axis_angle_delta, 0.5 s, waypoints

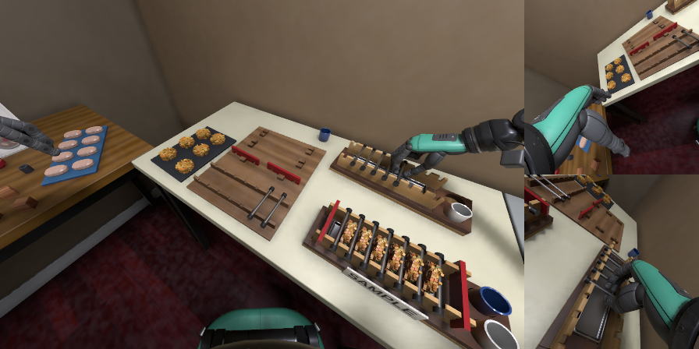R 472 -412 66, 5 5 -100, 66 75 7, 11, tips 15 33 125, 24 59 126, 6 60 126, -10 41 59, -22 40 54. L 346 394 220, 0 -1 -100, -90 43 0, 96, tips 15 12 123, 21 -106 124, 4 -106 125, -13 -107 122, -28 -104 102. Base. Camera 143 -3 424, 67 -2 -74, -3 -100 0

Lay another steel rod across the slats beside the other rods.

right position: 0.0 0.2 1.8; gripper: 1.8; thumb: 0.0 -0.2 0.0; index: 0.0 0.4 0.0; middle: 0.0 0.3 0.0; ring: 0.0 0.0 0.5; little: 0.1 -0.1 0.5
left position: 0.0 0.0 0.0
base: 0.0 0.0 0.0
